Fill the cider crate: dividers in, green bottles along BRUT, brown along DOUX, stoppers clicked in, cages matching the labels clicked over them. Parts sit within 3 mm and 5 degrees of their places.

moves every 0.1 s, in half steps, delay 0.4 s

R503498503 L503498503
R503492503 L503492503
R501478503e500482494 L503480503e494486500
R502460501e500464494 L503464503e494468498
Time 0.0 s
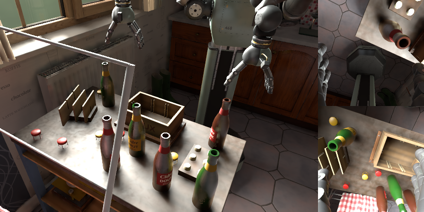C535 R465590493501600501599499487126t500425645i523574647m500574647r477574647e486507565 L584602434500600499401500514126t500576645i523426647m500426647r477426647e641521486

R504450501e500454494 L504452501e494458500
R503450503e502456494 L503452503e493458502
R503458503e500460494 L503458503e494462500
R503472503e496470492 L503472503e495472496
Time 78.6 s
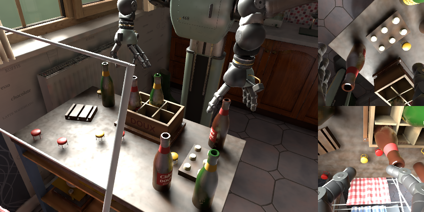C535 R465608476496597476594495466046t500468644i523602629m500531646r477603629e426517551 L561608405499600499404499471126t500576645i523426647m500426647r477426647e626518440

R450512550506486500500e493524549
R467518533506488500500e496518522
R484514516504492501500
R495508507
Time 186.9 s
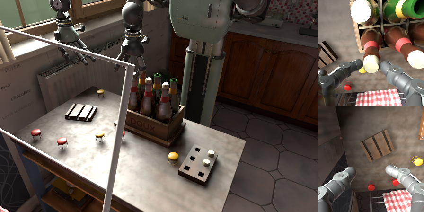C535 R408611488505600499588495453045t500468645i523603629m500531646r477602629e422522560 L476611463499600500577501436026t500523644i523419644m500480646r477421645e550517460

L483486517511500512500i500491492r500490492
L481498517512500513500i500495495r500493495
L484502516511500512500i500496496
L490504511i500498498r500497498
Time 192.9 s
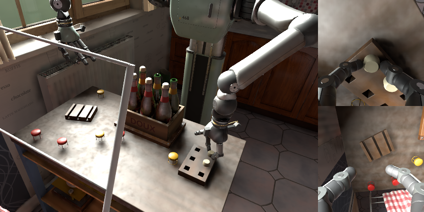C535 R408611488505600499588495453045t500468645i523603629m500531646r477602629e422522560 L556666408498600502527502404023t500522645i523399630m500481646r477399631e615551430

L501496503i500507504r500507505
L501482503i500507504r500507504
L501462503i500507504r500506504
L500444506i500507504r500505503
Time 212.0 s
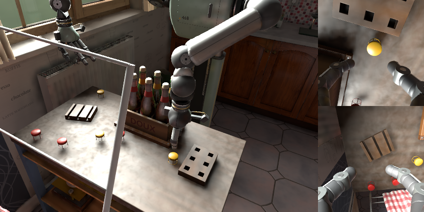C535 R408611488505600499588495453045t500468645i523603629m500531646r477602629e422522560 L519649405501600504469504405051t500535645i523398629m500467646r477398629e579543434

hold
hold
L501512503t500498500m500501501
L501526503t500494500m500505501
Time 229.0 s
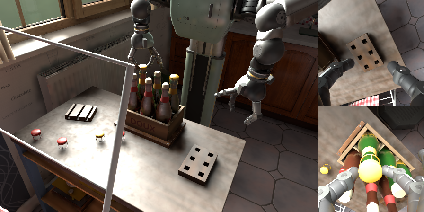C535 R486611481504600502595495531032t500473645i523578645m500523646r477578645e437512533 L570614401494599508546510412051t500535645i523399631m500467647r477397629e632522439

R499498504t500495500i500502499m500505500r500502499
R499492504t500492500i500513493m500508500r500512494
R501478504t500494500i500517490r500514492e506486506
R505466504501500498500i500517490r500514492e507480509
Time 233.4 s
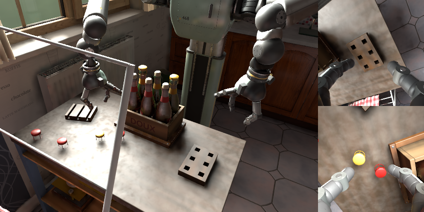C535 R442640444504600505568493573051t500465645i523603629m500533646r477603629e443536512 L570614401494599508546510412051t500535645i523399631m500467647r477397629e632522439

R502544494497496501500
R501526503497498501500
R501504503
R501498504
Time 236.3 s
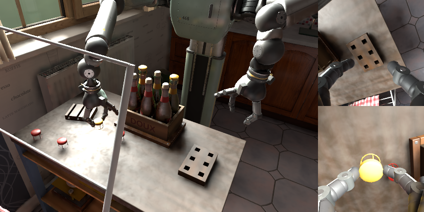C535 R443649434502600503563496578032t500474645i523584642m500524646r477584643e453550502 L570614401494599508546510412051t500535645i523399631m500467647r477397629e632522439

R548406534502506501500r500498501e508416526
R556414539503506499500e509424529
R566424547501506498500e506430532
R572436553500506500500e503442533
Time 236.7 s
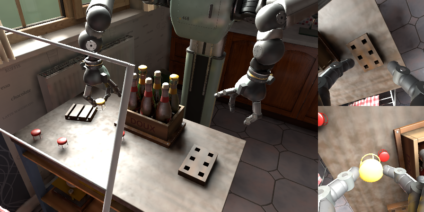C535 R448626436502600503565497576032t500474645i523578645m500524646r477581644e450534507 L570614401494599509546510412051t500535645i523399631m500467647r477397629e632522439

R580450556500506500500e500456530
R588464558501506498500e506458525
R587478560501506498500e506468519
R591486562501506498500e504482512
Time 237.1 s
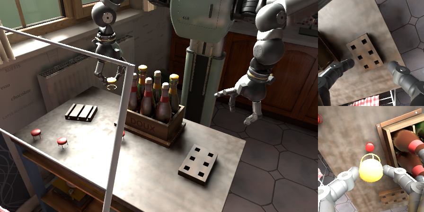C535 R458609442502600503568496573032t500474645i523577645m500524646r477579645e450516515 L570614401494599508546510412051t500535645i523399631m500467647r477397629e632522439

R591492562501506498500
R586496562
R574500554500504500500
R557504543500506500500
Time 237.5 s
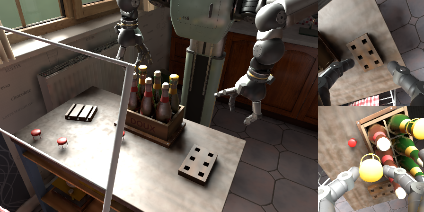C535 R476599454502600503572497570032t500474645i523577645m500524646r477579645e450506522 L570613401494599508546510412051t500535645i523399631m500467647r477397629e632522439

R537512528
R518518515
hold
R499502504501500498500
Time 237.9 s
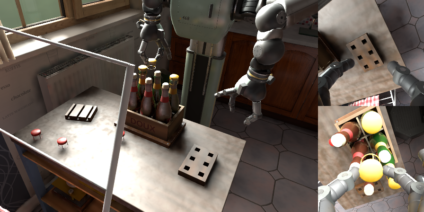C535 R497598468501600502575498567032t500474645i523577645m500524646r477579645e450505523 L570614401494599508546510412051t500535645i523399631m500467647r477397629e632522439

hold
hold
R499512502
R500528500
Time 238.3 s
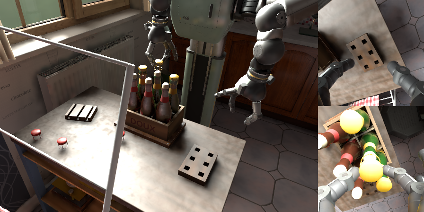C535 R502601471502600503576497565032t500474645i523577645m500524646r477579645e451506521 L570614401494599508546510412051t500535645i523399631m500467647r477397629e632522439

R499534502
R497534501
R499528504
R501522504e501510492
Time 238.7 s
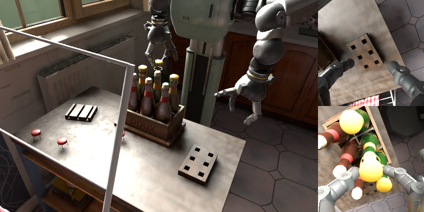C535 R502602471502600503576496565032t500474645i523577645m500524646r477579645e450507521 L570613402494599508546510412051t500535645i523399631m500467647r477397629e632522439

R501514504e501504496
hold
hold
hold
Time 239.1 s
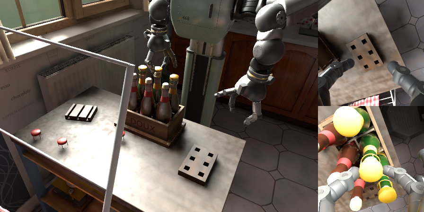C535 R502609471502600503576496565032t500474645i523577645m500524646r477579645e450511518 L570614401494599508546510412051t500535645i523399631m500467647r477397629e632522439

Rt500505499m500493499
R499500502t500499500m500499500
R499502502m500501500
Rt500499500
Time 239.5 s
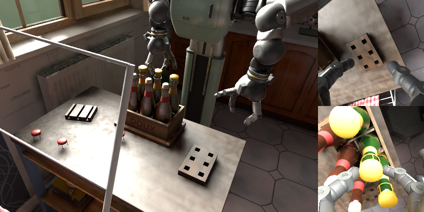C535 R502611471502600503576496565032t500474645i523577645m500524646r477579645e450511518 L570614401494599508546510412051t500535645i523399631m500467647r477397629e632522439

R501502504t500499500
Rt500498500i500502499m500501500r500502499
R499498504t500494500i500505498m500505500r500504498
R499492504t500491500i500514493m500507500r500513492
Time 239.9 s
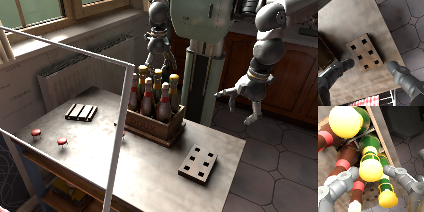C535 R502611471502600503576496565035t500473645i523577645m500526647r477579645e450511517 L570614401494599508546510412051t500535645i523399631m500467647r477397629e632522439

R501478504t500493500i500514492r500516490
R502466505501500498500t500496500i500516490r500515490
R512470515504500495500t500499500i500513491m500502500r500511492
R522484523510500491500i500509493r500508494
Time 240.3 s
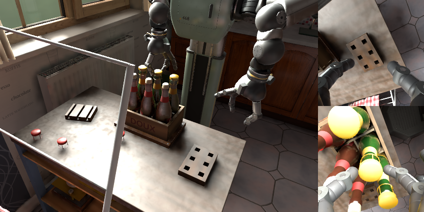C535 R502611471502600503576496565041t500470645i523580643m500528646r477581644e450512517 L570614401494599508546510412051t500535645i523399631m500467647r477397629e632522439

R525498526510500489500i500505496
R524504523508500490500
R514506515r500501499
R506506508503500499500
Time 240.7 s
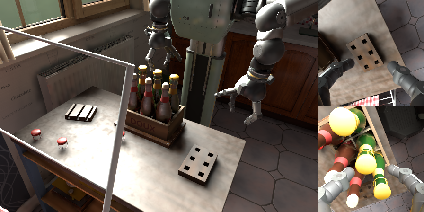C535 R504606473505600505576493565050t500465645i523599632m500533646r477598633e450509519 L570614401494599508546510412051t500535645i523399631m500467647r477397629e632522439

R501506504
R499510504
R499514504r500502498
R498516506
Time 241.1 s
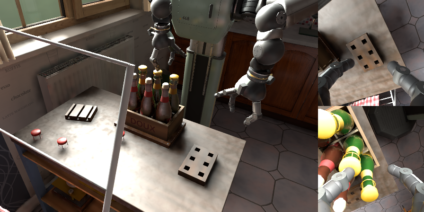C535 R508607476510599510575486565050t500465645i523602629m500533646r477602630e448512519 L570614401494599508546510412051t500535645i523399631m500467647r477397629e632522439

R500518506t500499501
R500520506
Rt500498502
hold
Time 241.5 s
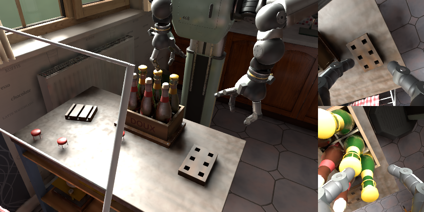C535 R509607476509599509575487564050t500466644i523602629m500533646r477601631e449512518 L570613402494599508546510412051t500535645i523399631m500467647r477397629e632522439

R500518506
Rt500497502
R500516506
R500506506504500495500
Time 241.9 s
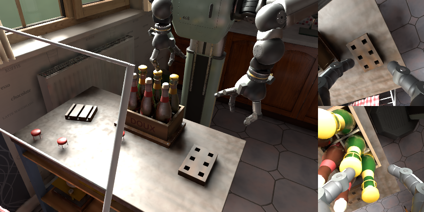C535 R508607476509599508576488564049t500466644i523602629m500533646r477601631e449512518 L570614402494599508546510412051t500535645i523399631m500467647r477397629e632522439

R497492503502502494500t500497502
R484484490500506494500t500497502e489496513
R469480472496510494500t500499501e485494518
R451484453491512495500t500501499
R434490441489512494500t500502499
R422498432489512494500
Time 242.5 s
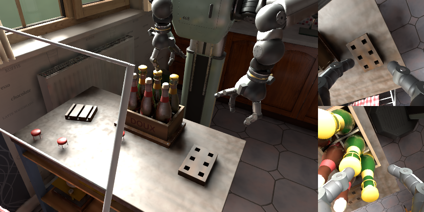C535 R509607476509599508576488564050t500465645i523602629m500533646r477601631e448512519 L570614401494599508546510412051t500535645i523399631m500467647r477397629e632523439

R419504429489514496500
R416512432488514498500e487518502
R414516438488514498500e483520505
R412522442486516497500e482526504 L501498504
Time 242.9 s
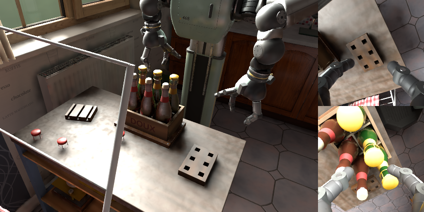C535 R499604466514599502580487558051t500464646i523602629m500533646r477601631e444512523 L570613402494599508546510412051t500535645i523399631m500467647r477397629e632522439

R413528446486516497500
R411534452486516497500
R412540454486516497500
R413544459486516497500
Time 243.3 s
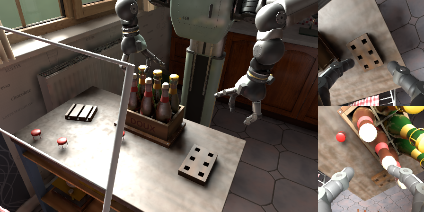C535 R480606451517598493585489551051t500465645i523602629m500533646r477601631e440516524 L570614401494599508546510412051t500535645i523399631m500467647r477397629e632522439

R414546461486516497500
R415552466485516499500
R414556468487514500500
R414558472487514500500
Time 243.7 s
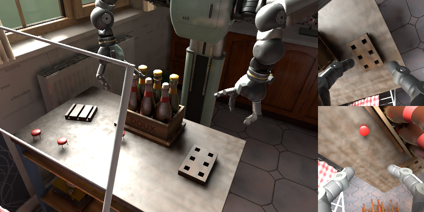C535 R461614439518597482591491541051t500465645i523602630m500533646r477601631e436524525 L570614402494599508546510412051t500535645i523399631m500467647r477397629e632522439

R415560476487514500500
R417562482487512500500e500548487
R417564483489512500500e503554484
R421568485489512500500e505566480
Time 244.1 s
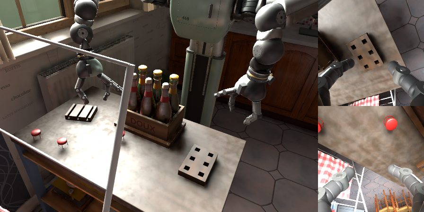C535 R442625430517594471595493531051t500465645i523602630m500533646r477601631e433534525 L570613402494599508546510412051t500535645i523399631m500467647r477397629e632522439

R426574489489512500500e511574481
R438578491489510500500e518574479
R453576494491510501500
R473564499493508502500
